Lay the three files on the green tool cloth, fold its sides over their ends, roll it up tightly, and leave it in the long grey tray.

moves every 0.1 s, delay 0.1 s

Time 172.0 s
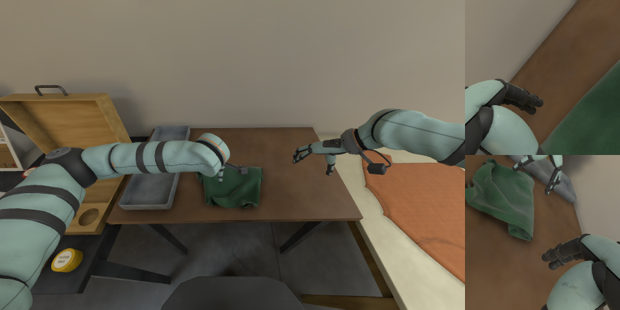C549 R560594323500600500414500551081t512490603i518589604m503589606e627541257 L490604329499600502498502400081t513510603i518412605m503411606e415565298 E500539

hold
hold
hold
hold
hold
hold
hold
hold
hold
L499499499
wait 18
L499504499499499500500
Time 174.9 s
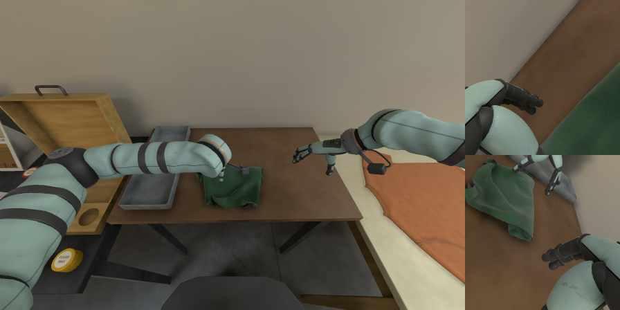C549 R560594323500600500414500551081t512490603i518589604m503589606e627541257 L490604329500600503499503400081t513510603i518412605m503411606e415566299 E500539

L498510500
L498514500500499499500
L499516500500499499500
L499516500500499500500
L499515499
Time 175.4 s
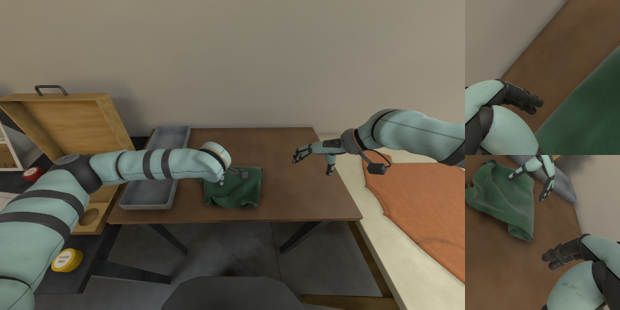C549 R560594323500600500414500551081t512490603i518589604m503589606e627541257 L490613330500600502501502400081t513510603i518412605m503411605e416571297 E500539

L499512498
L499508499
L499504499
hold
hold
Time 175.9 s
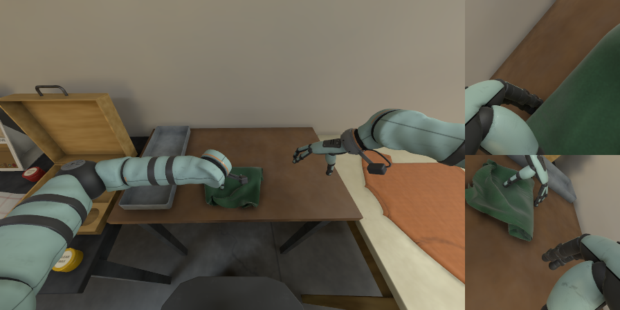C549 R560594323500600500414500551081t512490603i518589604m503589606e627541257 L490617330500600502501502400081t513511603i518412605m503410605e416574297 E500539

Lt500493502i500503501m500503500
Lt500487501i500509501m500508500
Lt500484501i500512500m500512500
Lm500513500
Lt501486500i500505498m500512500
L499501500t501487500i500507499m500512500
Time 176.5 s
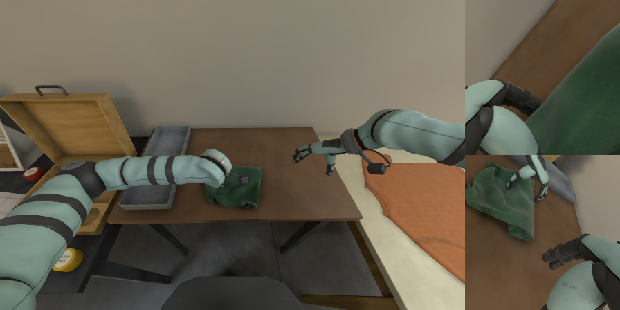C549 R560594323500600500414500551081t512490603i518589604m503589606e627541258 L490616330500600501501501400065t512500604i518423606m503421605e416573297 E500539

Lt501492500i500506500m500510500
Lt500497500i500507500m501500500
hold
Lt500497500i500502500m500499500
Lt501486500i499508500m500504500
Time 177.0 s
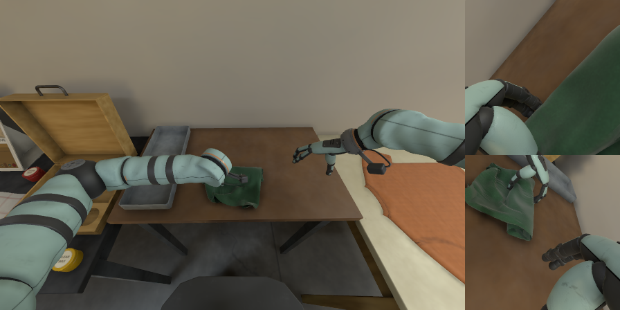C549 R560594323500600500414500551081t512490603i518589604m503589606e627541257 L490616330500600501501501400060t512498604i518426605m503425605e416573297 E500539

Lt502475498i499516499m500508499
Lt503465495i499522498m500512499
hold
hold
hold
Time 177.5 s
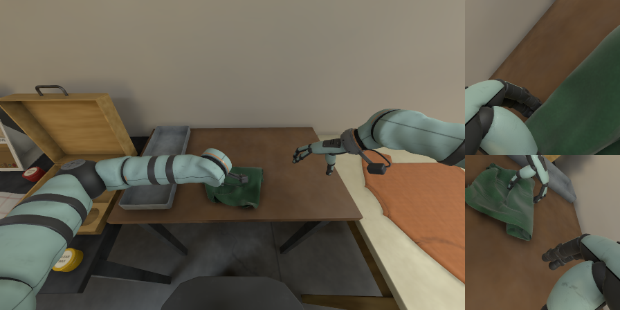C549 R560594323500600500414500551081t512490603i518589604m503589606e627541258 L490616330500600501501501400059t512498604i518427605m503426605e416573297 E500539

Li499522497
Lt503465494m500512498
hold
L499499499
L499496499
L499492499
L499488499
L499488499
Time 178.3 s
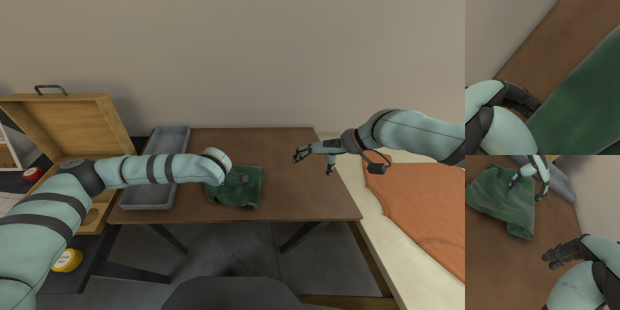C549 R560594323500600500414500551081t512490603i518589604m503589606e627541257 L490615330500600502501502400059t512498604i517426605m503426605e416573296 E500539

L499491499
L499494498
hold
hold
L499498499499500500500
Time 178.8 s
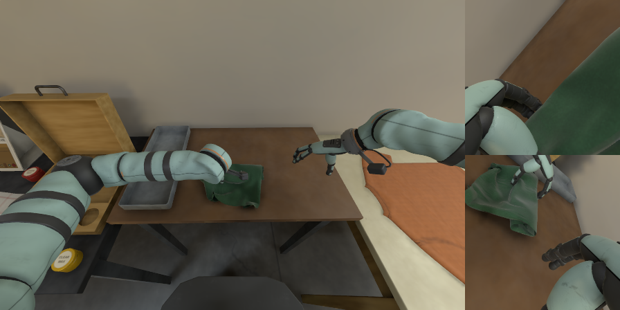C549 R560594323500600500414500551081t512490603i518589604m503589606e627541257 L490612330500600502501502400059t513498604i517426605m503426605e415571297 E500539

hold
hold
hold
hold
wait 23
L498497500500503500500
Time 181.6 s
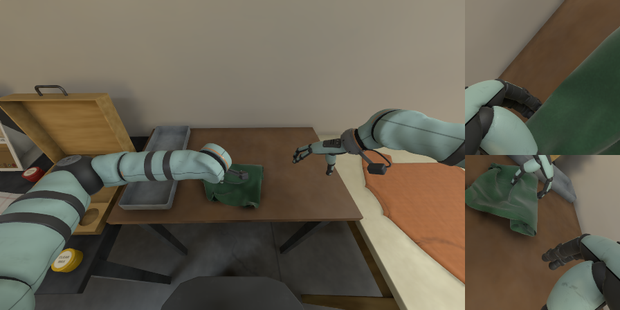C549 R560594323500600500414500551081t512490603i518589604m503589606e627541257 L490612330500600501501501400059t513498604i517426605m503426605e415571297 E500539

L497496502500506500500
L494495503499511500500
L492494504499515500500
L491493505500517500500
L490493506499517500500
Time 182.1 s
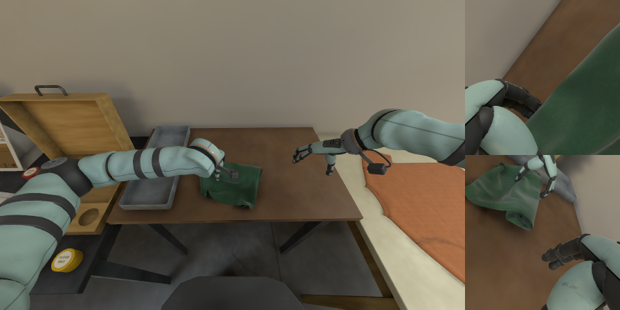C549 R560594323500600500414500551081t512490603i518589604m503589606e627541257 L488610332500600501482501402059t513498604i517426605m503426605e410570295 E500539

L491494506499517500500
L491494506500518500500
L492495505500518500500
L493496504499518500500
L493497504499518500500
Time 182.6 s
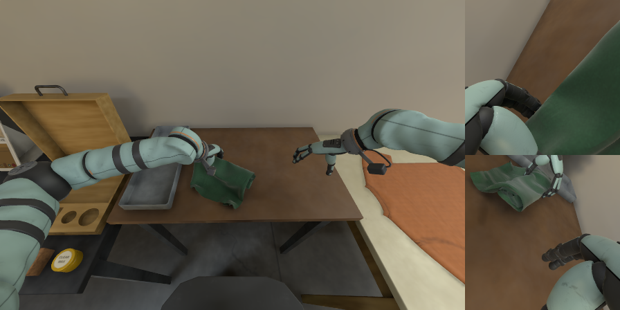C549 R560594323500600500414500551081t512490603i518589604m503589606e628541257 L483608336500600500447500415059t513498604i516426605m503426605e400568291 E500539

L493498503499518500500
L493498503499519500500
L493498504500519501500
L494498504500518501500
L494498503499518501500
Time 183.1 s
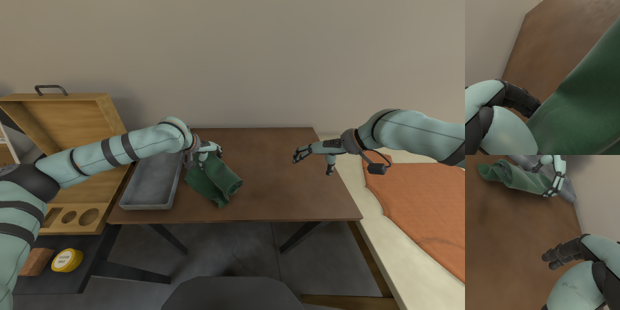C549 R560594323500600500414500551081t512490603i518589604m503589606e628541257 L480608338499600500423500437059t514498604i516427605m503426605e397567289 E500539

L494498503499518500500t501465494i501522497
L494498503500518500500
L494498503500518501500
L494498503500518501500
L494498504500518501500
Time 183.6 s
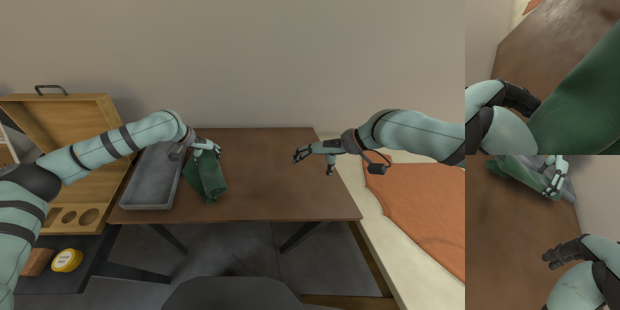C549 R560594323500600500414500551081t512490603i518589604m503589606e628541257 L477608341499600499406499467058t514497604i518427605m503426605e397567289 E500539

L492498504500518501500
L489497502500515501500
L485495501500512501500
L479494501500507501500
L474493500500503501500
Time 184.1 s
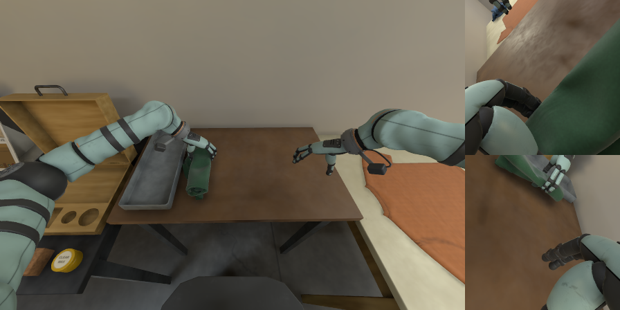C549 R560594322500600500414500551081t512490603i518589604m503589606e628541257 L469607343499600500400499495058t514497604i518427605m503426605e398567289 E500539

L470494498
L468495498
L467496499
L467497499
L467498499
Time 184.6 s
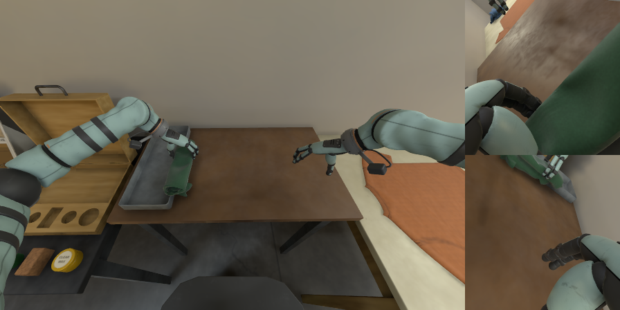C549 R560594323500600500414500551081t512490603i518589604m503589606e628541257 L453606343499600500400499496058t514497604i518427605m503426605e391565285 E500539

L468499498
L471501498
L476505499
L481508499
L485511499
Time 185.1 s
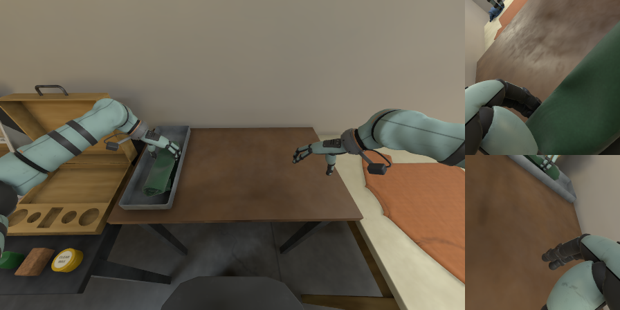C549 R560594323500600500414500551081t512490603i518589604m503589606e628541257 L438608343499600500400499496058t514497604i518427605m503426605e385564279 E500539

L490512499
L493512499
L495509499
L497505498
hold
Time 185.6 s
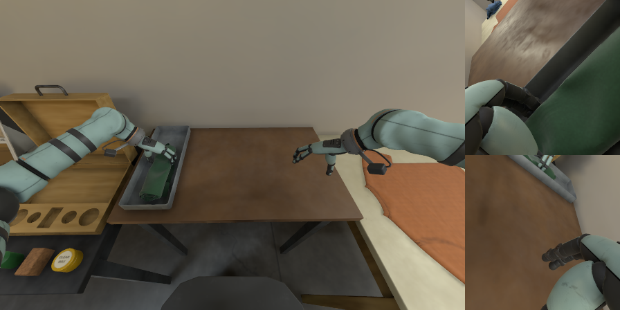C549 R560594323500600500414500551081t512490603i518589604m503589606e628541257 L433615343498600500400498496058t513497604i518427605m503426605e384568277 E500539

Lt502465494
hold
L499500499
hold
hold
hold
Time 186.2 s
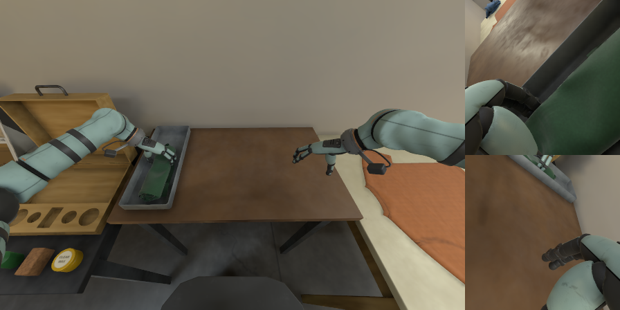C549 R560594323500600500414500551081t512490603i518589604m503589606e628541257 L433615343498600500400498496058t513497604i518427605m503426605e384568277 E500539

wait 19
Lt502466495
L500500499t502470496i499519498m501511499
Lt501485501i500507501m501503500
Lt500502501i500494501m500494501
Lt500507500i500491500m500492500
Lt500508499i500491499m500492500
Li500493499m500493500
